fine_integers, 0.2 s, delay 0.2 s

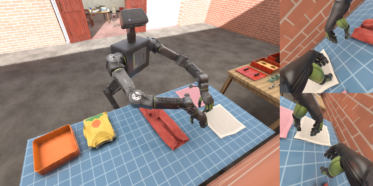R 662 -82 871, 3 2 -100, 85 52 4, 37, tips 15 21 124, 21 72 126, 4 73 125, -13 74 122, -27 75 109. L 648 62 875, 4 -3 -100, -83 55 -5, 37, tips 15 -21 124, 21 -73 125, 4 -73 125, -13 -73 122, -27 -75 110. Base. Camera 672 -717 1607, -46 58 -68, 78 62 0
66199,-8234,87070,15315,27235,554,3669,1525,2089,12426,2117,7228,12562,382,7290,12514,-1287,7360,12161,-2742,7541,10920,64816,6199,87505,-14741,27463,-729,3693,1490,-2118,12441,2082,-7316,12541,382,-7306,12545,-1283,-7349,12179,-2742,-7541,10966,0,0,0

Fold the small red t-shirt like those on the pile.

66432,-7149,86574,15624,26953,771,3693,1533,2066,12428,2139,7185,12573,384,7217,12537,-1285,7368,12159,-2732,7499,10919,66373,6091,86809,-15408,26996,-571,3686,1482,-2076,12460,2079,-7321,12538,388,-7251,12535,-1280,-7357,12177,-2748,-7556,10966,-1,14,1
